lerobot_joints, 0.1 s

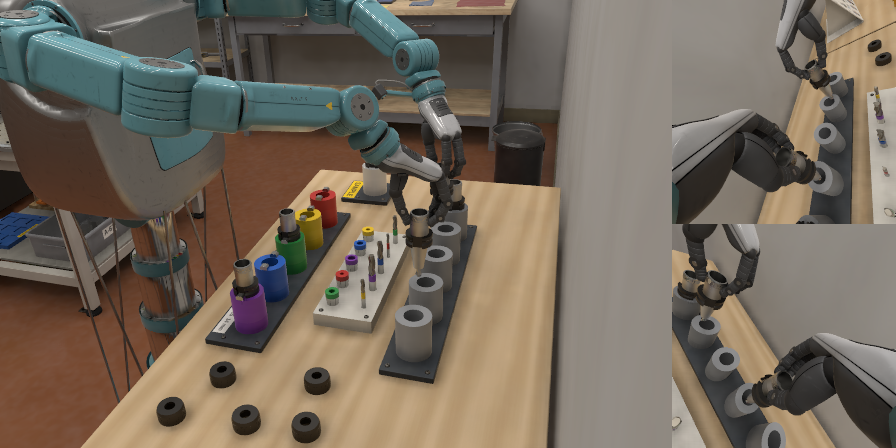R joints 85 22 -101 71 63 -45 42, 611 -95 211, 0 0 -100, 94 34 0, 22, tips 15 29 124, 24 65 125, 6 66 125. L joints 90 22 -112 62 105 -33 -9, 612 104 211, 0 0 -100, -73 69 0, 22, tips 15 -28 124, 24 -65 126, 5 -66 125. Torso joints 477. Base. Camera 805 -1008 702, -31 83 -47, 95 32 -6
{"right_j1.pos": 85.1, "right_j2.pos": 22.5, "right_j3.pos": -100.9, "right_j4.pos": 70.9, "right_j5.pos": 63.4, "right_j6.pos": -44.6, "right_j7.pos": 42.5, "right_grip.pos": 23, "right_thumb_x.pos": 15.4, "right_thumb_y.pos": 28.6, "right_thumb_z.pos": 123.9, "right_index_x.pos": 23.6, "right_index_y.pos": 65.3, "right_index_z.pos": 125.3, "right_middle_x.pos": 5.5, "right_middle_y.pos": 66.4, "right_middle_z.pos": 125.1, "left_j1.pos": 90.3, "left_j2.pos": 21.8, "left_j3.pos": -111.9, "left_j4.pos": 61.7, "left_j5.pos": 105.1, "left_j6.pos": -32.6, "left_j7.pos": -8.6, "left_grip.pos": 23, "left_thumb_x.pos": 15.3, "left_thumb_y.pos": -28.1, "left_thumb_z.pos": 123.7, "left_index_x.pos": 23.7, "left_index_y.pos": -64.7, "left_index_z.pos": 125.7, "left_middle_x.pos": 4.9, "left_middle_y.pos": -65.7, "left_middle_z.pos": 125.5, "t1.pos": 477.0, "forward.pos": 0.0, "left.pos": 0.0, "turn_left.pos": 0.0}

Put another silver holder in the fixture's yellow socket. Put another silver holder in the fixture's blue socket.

{"right_j1.pos": 86.4, "right_j2.pos": 28.5, "right_j3.pos": -101.2, "right_j4.pos": 86.5, "right_j5.pos": 56.2, "right_j6.pos": -49.7, "right_j7.pos": 53.8, "right_grip.pos": 8, "right_thumb_x.pos": 18.4, "right_thumb_y.pos": 57.4, "right_thumb_z.pos": 112.8, "right_index_x.pos": 21.4, "right_index_y.pos": 51.3, "right_index_z.pos": 120.9, "right_middle_x.pos": 5.5, "right_middle_y.pos": 51.6, "right_middle_z.pos": 119.0, "left_j1.pos": 99.3, "left_j2.pos": 26.7, "left_j3.pos": -122.2, "left_j4.pos": 81.6, "left_j5.pos": 86.6, "left_j6.pos": -27.6, "left_j7.pos": 23.1, "left_grip.pos": 7, "left_thumb_x.pos": 18.3, "left_thumb_y.pos": -56.4, "left_thumb_z.pos": 112.4, "left_index_x.pos": 22.0, "left_index_y.pos": -49.0, "left_index_z.pos": 119.6, "left_middle_x.pos": 5.5, "left_middle_y.pos": -51.0, "left_middle_z.pos": 118.9, "t1.pos": 476.4, "forward.pos": -0.1, "left.pos": -0.3, "turn_left.pos": 0.0}
